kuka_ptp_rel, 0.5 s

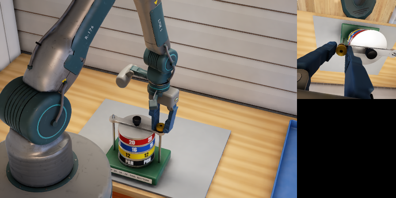R joints 39 41 122 1 18 -11, 373 -280 206, -1 1 -100, 49 87 0, 28. Torso joints 392. Base. Camera -834 -267 1203, 80 1 -60, 3 -100 2

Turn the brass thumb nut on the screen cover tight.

PTP_REL {A1 0.71, A2 0.70, A3 -2.03, A4 0.45, A5 1.19, A6 57.90}
GRIP(22.0)
